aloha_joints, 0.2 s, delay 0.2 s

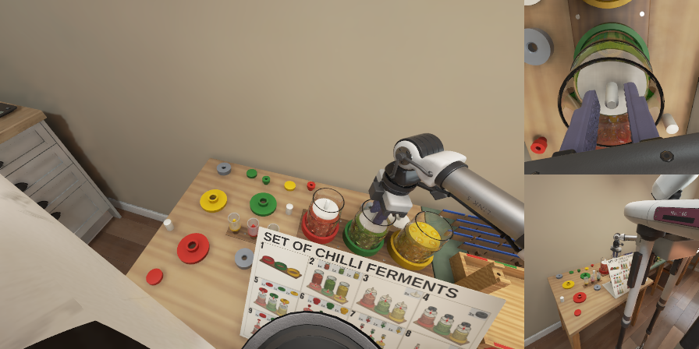R joints 63 97 -92 113 -85 85 -63, 693 -48 149, 0 0 -100, -92 -40 0, 26. Torso joints 678. Base. Camera 239 41 670, 59 35 -73, 51 -86 0
[1.093, 1.689, -1.611, 1.976, -1.483, 1.488, -1.105, 0.23, 0.678, 0.000, 0.000, 0.000]

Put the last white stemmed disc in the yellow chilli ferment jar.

[1.095, 1.699, -1.596, 1.976, -1.468, 1.496, -1.106, 0.23, 0.678, 0.000, 0.000, 0.000]
